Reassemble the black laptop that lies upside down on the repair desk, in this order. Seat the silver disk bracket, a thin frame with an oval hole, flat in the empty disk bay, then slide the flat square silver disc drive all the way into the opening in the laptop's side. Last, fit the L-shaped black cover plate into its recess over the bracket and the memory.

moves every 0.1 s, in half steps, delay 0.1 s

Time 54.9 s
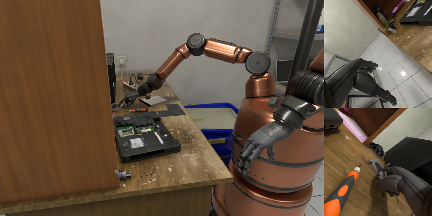C524 R451618524473596502404473506000t527566579i525593602m505533554r491531549e545533541 L558582358500600500594500533081t513510603i518411604m503411605r489410602e631480384

R522502498499508498500
R516502497
R508500500500502500500
Ri499497501
Ri499497501
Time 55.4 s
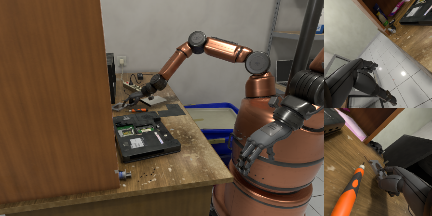C524 R455618524473596503404473512000t527566579i525592602m505533554r491531549e547531543 L558582358500600500594500533081t513510603i518411604m503411605r489410602e630480384

hold
Ri499497501
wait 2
R504498499
R506494498499502498500
R497482503501506496500
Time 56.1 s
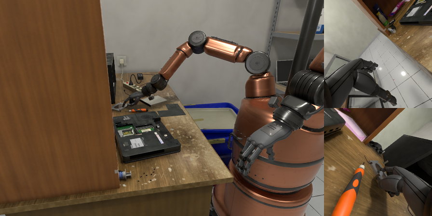C524 R456618523473596503404473512000t527566579i524591602m505533554r491531549e547531543 L557582358500600500594500533081t513510603i518411604m503411605r489410602e631480384

R485474506500512492500i500499501
R470472511499520488500i500502500e481478447
R460476514497526484500i500503499e475494443
R454478513496530485500e475514451
R456478513496530485500e477532465
